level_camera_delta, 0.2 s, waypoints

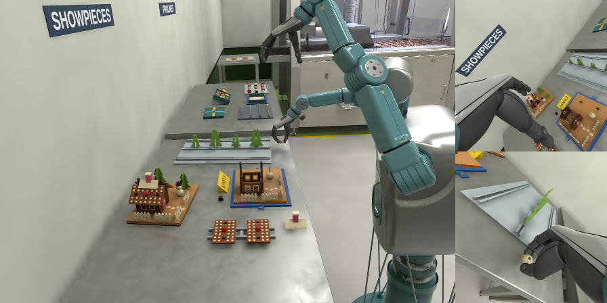R 236 675 1709, 0 100 0, -98 0 17, 16, tips 15 30 124, 24 61 125, 7 61 125. L 170 187 1208, -6 100 2, 95 6 -31, 96, tips 15 12 123, 21 -106 124, 4 -106 125. Base. Camera 711, -2 39 92, 100 6 0

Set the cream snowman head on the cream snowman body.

R497497490500494500485t502510497i499494498m500497499
